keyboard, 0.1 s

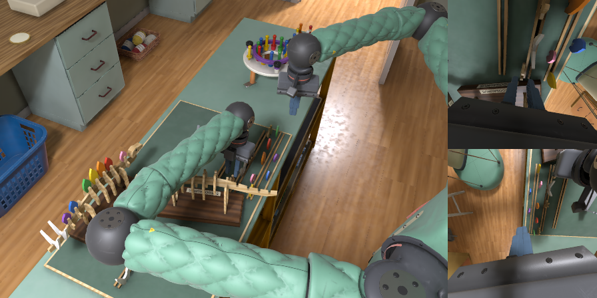R 208 795 892, 0 100 0, -99 0 15, 0. L 28 982 811, -8 98 -16, 88 -1 -48, 20. Camera 1069, 0 73 68, 100 0 0

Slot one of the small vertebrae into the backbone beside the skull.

L> f2
